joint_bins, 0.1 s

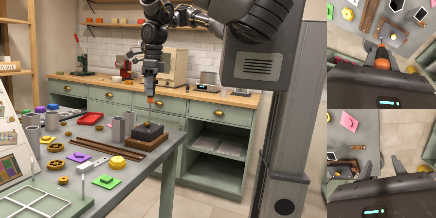R joints 111 44 -127 115 -64 5 -23, 470 -330 182, 0 0 -100, 0 -100 0, 56. L joints 114 -6 -111 115 -59 12 31, 376 -16 226, 0 0 -100, 2 -100 0, 29. Torso joints 874. Base. Camera 161 867 388, 18 -95 -24, -98 -20 7

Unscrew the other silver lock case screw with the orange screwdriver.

128 128 128 128 128 128 128 129 130 127 126 128 130 129 85 0 128 128 128 128
